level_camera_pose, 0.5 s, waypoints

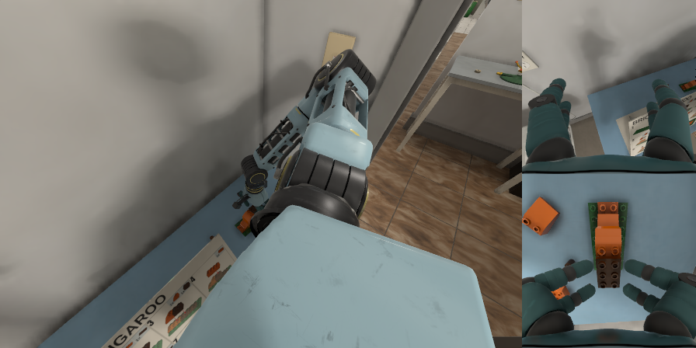R -19 641 373, 0 100 2, -70 -1 71, 35, tips 19 -25 110, 19 25 110, -19 26 111, -19 -26 110. L -435 275 -149, -37 58 72, 88 -1 47, 112, tips 19 66 131, 19 -66 131, -19 -66 131, -19 66 131. Base. Head -67 50. Camera 713, 0 76 64, 100 0 0
R495660343500600502430499571035t500500500i500500500m500500500r500500500 L391569213463558572588499547112t500500500i500500500m500500500r500500500 B500500500 E500500

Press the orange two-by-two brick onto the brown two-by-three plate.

R498654343499600500425499567037t500498501i500502501m500501500r500499500 E501500
